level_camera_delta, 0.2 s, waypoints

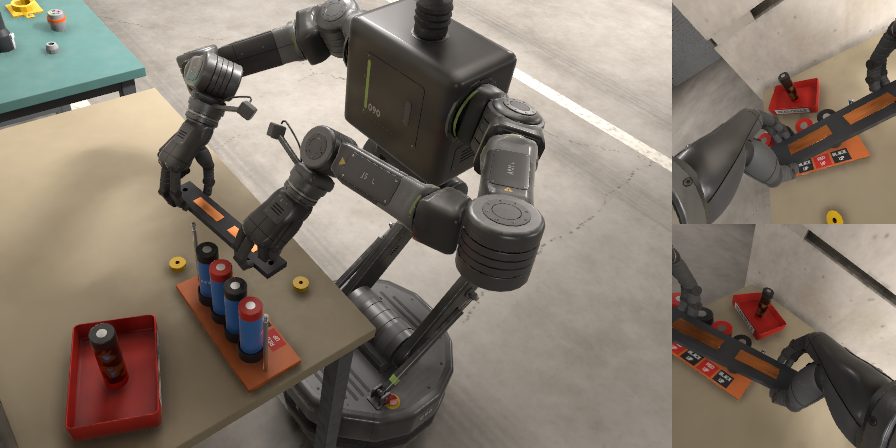R -201 736 811, 12 98 -13, -70 0 -71, 39, tips 15 19 124, 23 72 125, 7 73 125, -10 41 57, -22 41 51. L -69 737 683, -12 99 12, 70 0 72, 39, tips 15 -19 124, 24 -73 125, 7 -73 125, -10 -42 57, -22 -42 51. Base. Camera 925, 6 69 72, 100 -9 0

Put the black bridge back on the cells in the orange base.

R512484458501509501485t502522495i499489498m499490498r500501499l500500500 L501485447500509500485t501478495i498512498m499510497r500499499l500500500 B500500500
